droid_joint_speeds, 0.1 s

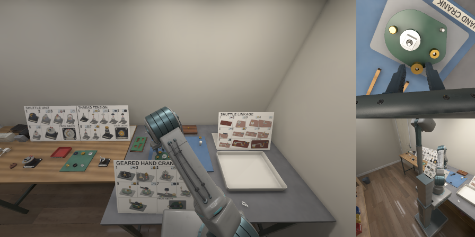R joints -43 50 -17 94 21 39 160, 534 291 63, 1 0 -100, -60 80 0, 36. Torso joints 614. Base. Camera 10 151 788, 78 1 -62, 2 -100 0

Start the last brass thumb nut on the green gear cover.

[0.03, -0.03, 0.00, 0.01, -0.01, 0.02, -0.03, 0.68, 0.000, 0.000, 0.000, 0.00]
